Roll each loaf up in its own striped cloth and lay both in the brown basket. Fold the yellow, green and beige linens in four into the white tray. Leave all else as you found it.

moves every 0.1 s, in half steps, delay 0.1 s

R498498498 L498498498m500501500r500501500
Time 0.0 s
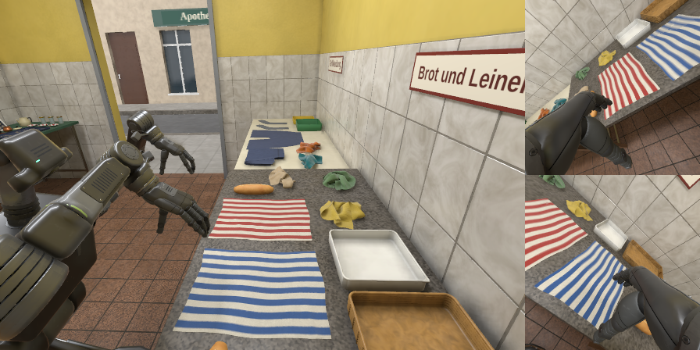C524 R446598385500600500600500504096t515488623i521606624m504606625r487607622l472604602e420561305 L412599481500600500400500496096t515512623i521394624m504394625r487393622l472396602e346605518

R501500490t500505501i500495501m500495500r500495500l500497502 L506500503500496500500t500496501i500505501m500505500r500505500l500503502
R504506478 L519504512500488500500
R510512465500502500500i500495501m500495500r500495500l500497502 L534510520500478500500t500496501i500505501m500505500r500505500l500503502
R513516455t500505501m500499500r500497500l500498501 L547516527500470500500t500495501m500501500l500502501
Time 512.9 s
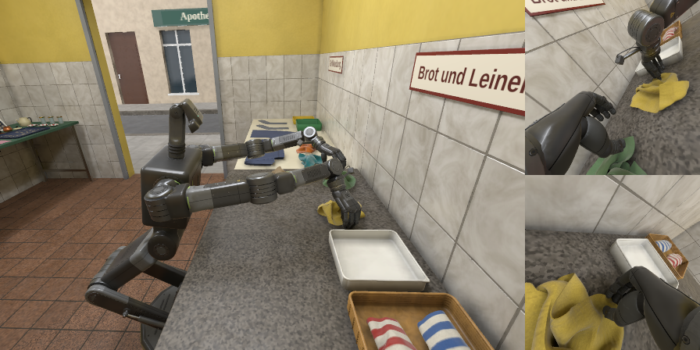C524 R579647458500600501553500415011t515530625i521557625m504556625r487553621l472559610e496597439 L582623533525591465447543573050t515486625i521420626m504421626r487420621l472418609e485609578

Rt500507500i500495500m500495500r500495500l500494500
Rt500507500i500495500m500494500l500494500
Rt500508499i500495499m500494499l501495500
R496506496t501508499i500495498
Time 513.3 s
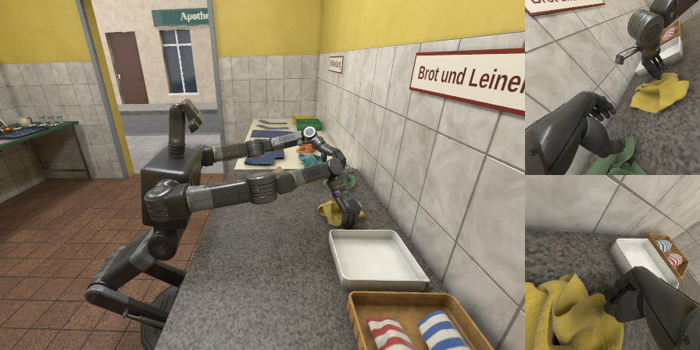C524 R579647458500600501553501415000t514536625i521552626m504550626r487547622l472551610e496597440 L581623533525591465447543573050t515486625i521420626m504421626r487420621l472418609e485609578

Ri500497499m500499499
R496504496t502516494i499492497m501496498
Rt504529487i498485494m501492496
Rt505537480i497480490m501489494
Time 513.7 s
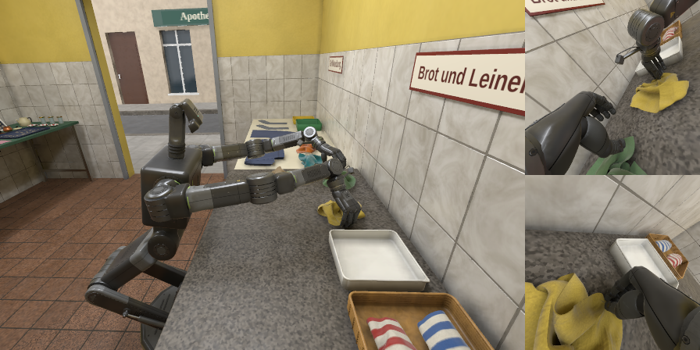C524 R579647458500600501553501415000t515541624i522550626m504548626r487547622l473549610e496597439 L582623533525591465447542573050t515486625i521420626m504421626r487420621l472418609e485609578

R496504498
Rt505528484i496482491
hold
R496504498
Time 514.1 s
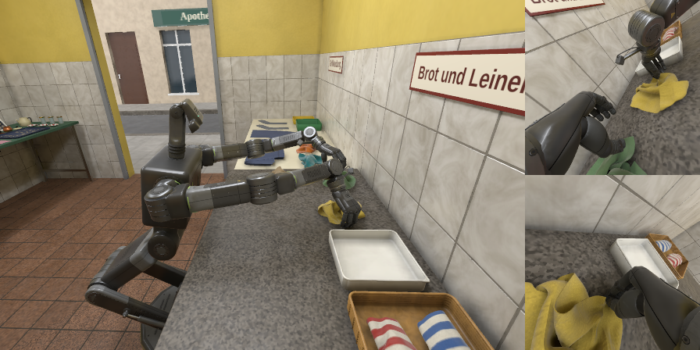C524 R579647458500600500553500415000t516547622i522550626m507546624r487547622l473549610e496597439 L582623533525591465447543573050t515486625i521420626m504421626r487420621l472418609e485609578

hold
R496506498
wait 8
R496504498
hold
hold
R496506498
hold
hold
R496482502
R493466505
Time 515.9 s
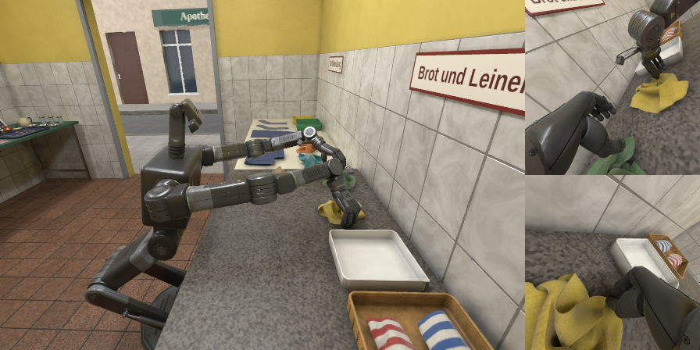C524 R579647458500600500553500415000t516547622i522551626m507546624r487547622l473549610e496597440 L582624533525591465447542573050t515486625i521420626m504421626r487420621l472418609e485609578

R491454507
R489456507t504528484
R492468503
hold
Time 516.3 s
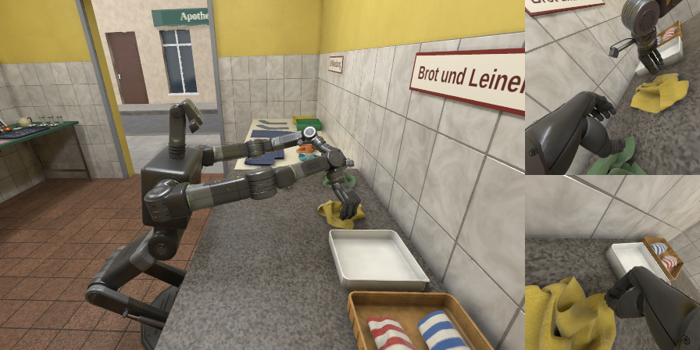C524 R578638460500600500553500415000t516547622i522551626m507546624r487547622l473549610e495593441 L582623533525590465447543573050t515486625i521420626m504421626r487420621l472418609e485609578

hold
Rt503526486i497482491m498496496r500504500l500504500
Rt503522488i498484492m497497497
Rt502515492i498489495m497499498
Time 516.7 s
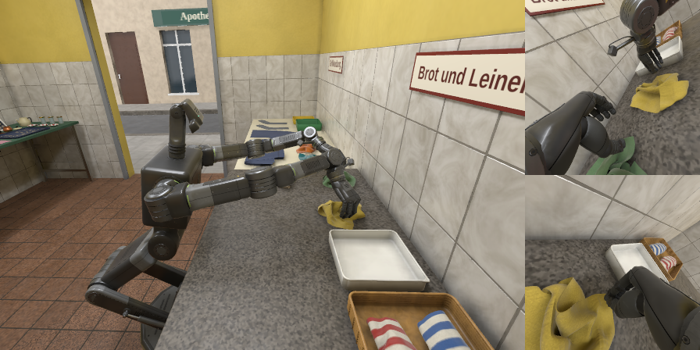C524 R578638460500600500553500415000t514548622i521551626m505547624r487550621l473552610e495593441 L582623533525591465447542573050t515486625i521420626m504421626r487420621l472418609e485609578

Rt502506496i500492497m499501500
Rt502502497i503494498m499503501r500503500l499503500
R496502498t501488501i501508501m499514503r500512501l498510501
R494504499t500472502i502522502m498526504r500517501l498519501
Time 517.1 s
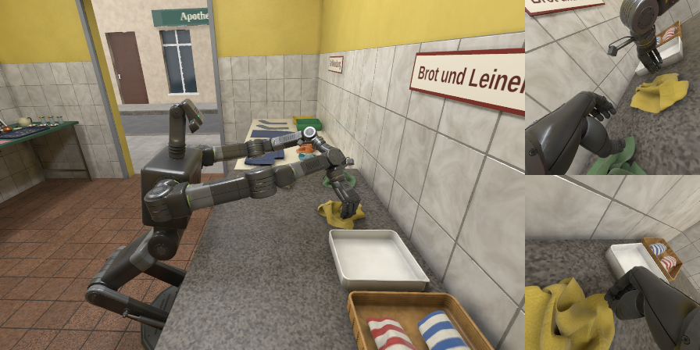C524 R578638460500600500553500415000t514546620i522552626m503550624r487555622l472556610e495593441 L582623533525591465447542573050t515486625i521420626m504421626r487420621l472418609e485609578

R494506499t500468503i501526502m499529504r500519500l500519500
R494504499500498500500i500518500m501516500r501511499
R492506499t500490500m502507498r500509499l502508499
R492506499t500498500i499502498l501505499
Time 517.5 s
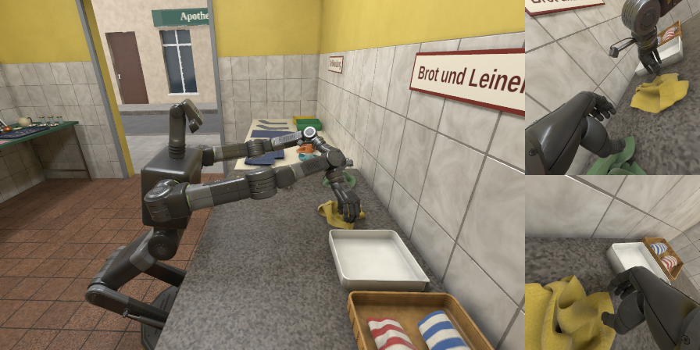C524 R578640460500600500553500415046t514516623i523577627m503577627r488573621l472575610e496593440 L582623533525591465447543573050t515486625i521420626m504421626r487420621l472418609e485609578

R494506499i499500499m501501499r500504500
R494506501t501501501
R494506503m500499500
R494504501
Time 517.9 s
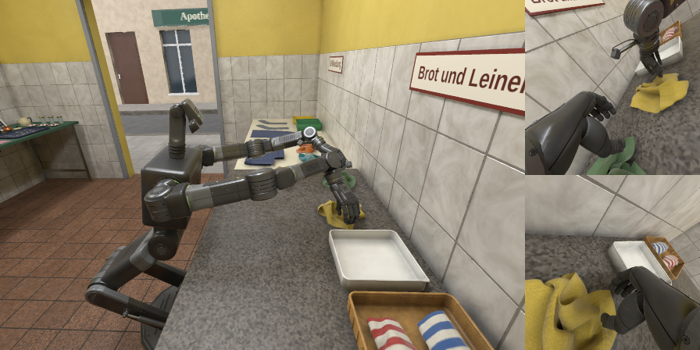C524 R577642461500600500553500415046t514516624i522577626m503577626r488577621l472579609e496594439 L582623533525591465447542573050t515486625i521420626m504421626r487420621l472418609e485609578

R494504499t501501501i499499500m501499500
R494504499i499499499
Rt500501500
hold
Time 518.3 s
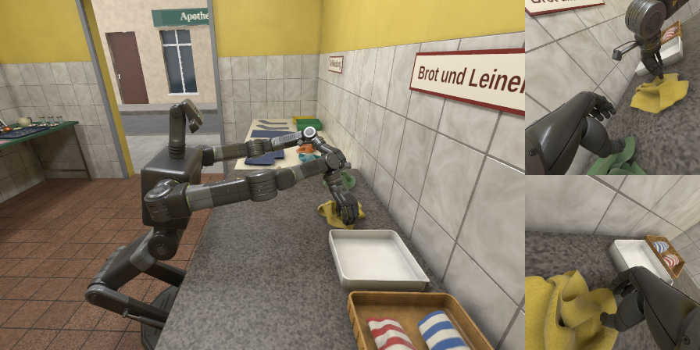C524 R577643461500600500553500416044t515517624i521576625m504577626r488577621l472579609e496594439 L582623533525591465447542573050t515486625i521420626m504421626r487420621l472418609e485609578

R496498498
hold
R496498498
hold
R496506498
R498520498
R498522498
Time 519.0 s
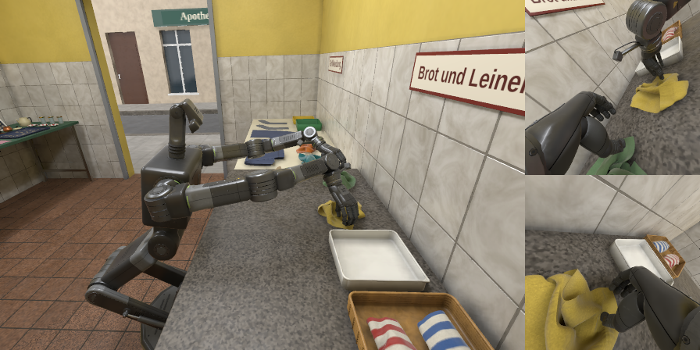C524 R577645461500600500553500415044t515517624i521576625m504577626r488577621l472579609e496595439 L582623533525591465447543573050t515486625i521420626m504421626r487420621l472418609e485609578

hold
R496500498
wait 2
R496500498
R496502498
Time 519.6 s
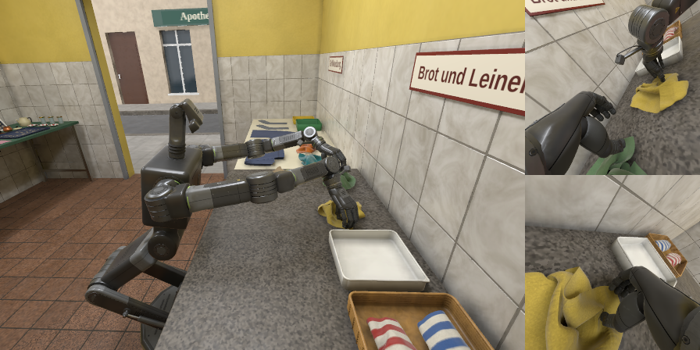C524 R577647461500600500553500415044t515517624i521576625m504577626r488577621l472579609e496596438 L582623533525591465447542573050t515486625i521420626m504421626r487420621l472418609e485609578

R496504498
R496504498
R496506498
R496506498500500500500m499500500
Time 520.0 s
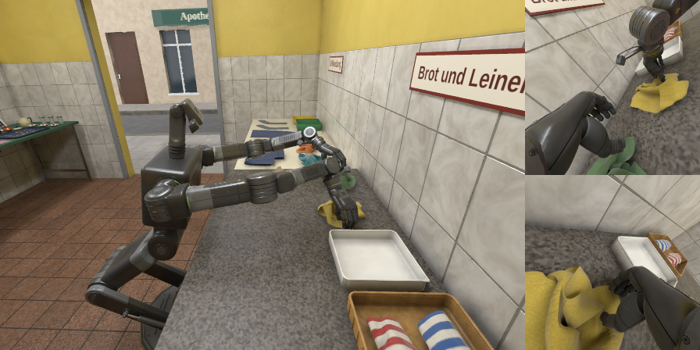C524 R577647461500600500553500415043t515517624i521576625m505576625r488577621l472579609e496596438 L582623533525591465447543573050t515486625i521420626m504421626r487420621l472418609e485609578

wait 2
Rm500501500
hold
Ri500501501
Rm500501501
hold
Rt500505500i500495500m500496500r500495500l500495500
R496504500i500494500m500495500
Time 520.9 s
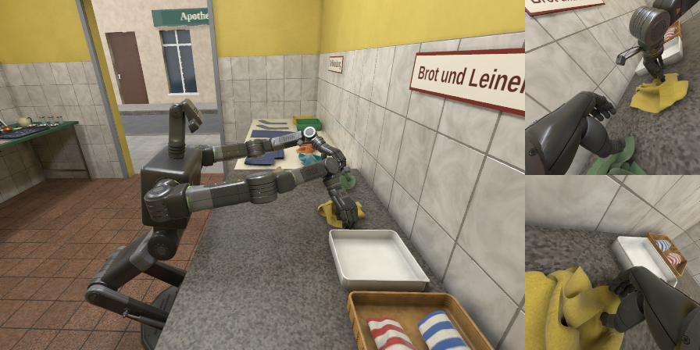C524 R577647461501600500553499415043t515517624i521575626m504576625r488577621l472579609e496596438 L582623533525591465447543573050t515486625i521420626m504421626r487420621l472418609e485609578

R496504500i500494500m500495500r500495500l500495500
Rt500504500i500494500m500495500r500495500l500495500
Rt500504500i500494500m500495500r500495500l500495500
Ri500494500m500495500r500495500l500495500
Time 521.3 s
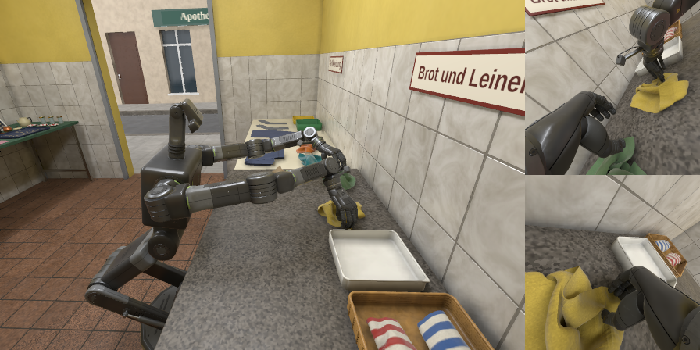C524 R577647461501600499553499415032t515523624i521569626m504570625r488570621l472571609e496596439 L582623533525591465447542573050t515486625i521420626m504421626r487420621l472418609e485609578

Rt500504500i500494500m500495500r500495500l500495500
Rt500504500i500494500m500495500r500495500l500495500
Rt500504500i500494500m500495500r500495500l500495500
Rt500505500i500494500m500495500r500495500l501495500
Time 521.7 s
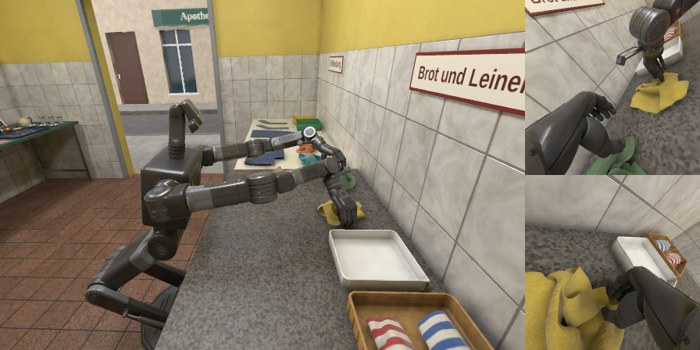C524 R577647461501600500553499415021t515527624i521562626m504564625r488563621l472565609e496596439 L582623533525591465447543573050t515486625i521420626m504421626r487420621l472418609e485609578

R496506500t500505500i500494500m500495500r500495500l501495500
Rt500505500i500494500m500495500r500495500l500495500
Rt500505500i500494500m500495500r500495500l500495500
R496504500t500505500i500494500m500495500r500495500l500495500
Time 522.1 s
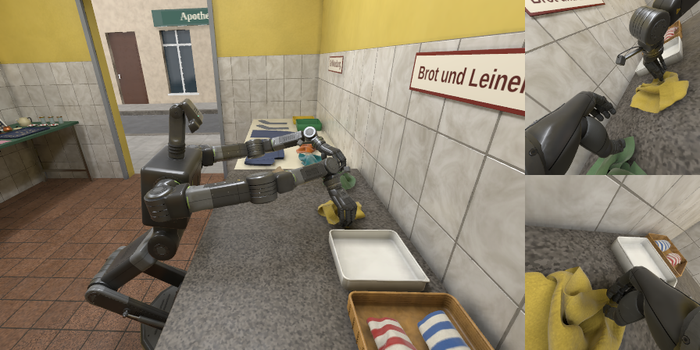C524 R577647461501600500553499415009t515532625i521555626m504557625r488557622l472559609e496596439 L582623533525591465447543573050t515486625i521420626m504421626r487420621l472418609e485609578

Rt500505500i500493499m500495500r500495500l500495500
Rt500506500i500494499m500495500r500495500l500495500
Rt500506500m500495500r500495500l500495500
R496506500m500495500r500495500l500496500
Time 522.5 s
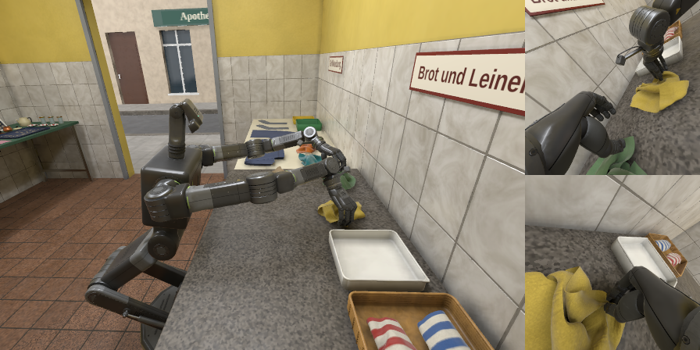C524 R577647461500600500553500415000t515536625i521550626m504551626r488551622l472553609e496596439 L582623533525591465447543573050t515486625i521420626m504421626r487420621l472418609e485609578

Rt501510497i500494498m500498499
R496506498t503523491i498486495m500495497
R496504498t504535483i497479490m501491495
R496504498t505537481i498477489m501491495
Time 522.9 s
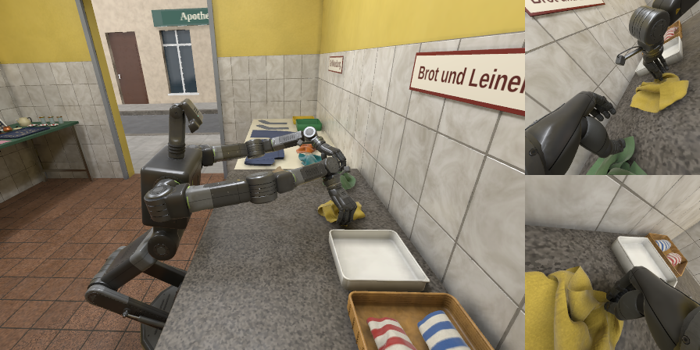C524 R577647461500600500553500415000t514538625i520551626m504549625r488547622l472549609e496596439 L582623533525591465447543573050t515486625i521420626m504421626r487420621l472418609e485609578

hold
Ri497478489
hold
Ri497478489m501490495
R496506498
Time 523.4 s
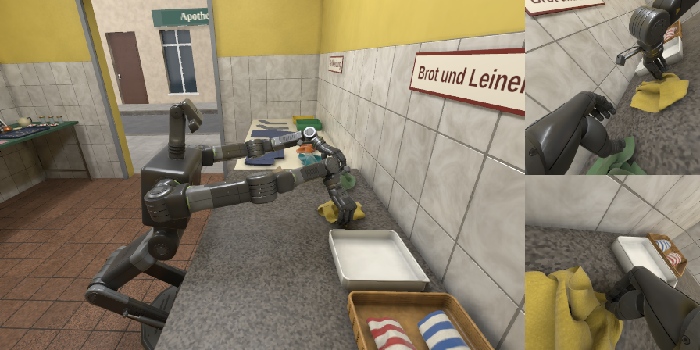C524 R577647461500600500553500415000t514539625i522550626m504549625r488547622l472549609e496596439 L582623533525591465447543573050t515486625i521420626m504421626r487420621l472418609e485609578

Rt505536481
hold
R498504498
hold
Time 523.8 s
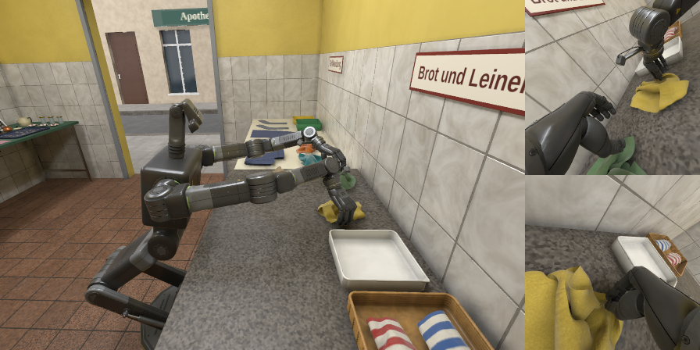C524 R577647461500600500553500415000t515539625i522550626m505549625r488547622l472549609e496596439 L582623533525591465447543573050t515486625i521420626m504421626r487420621l472418609e485609578

R496506498
hold
hold
R496504498
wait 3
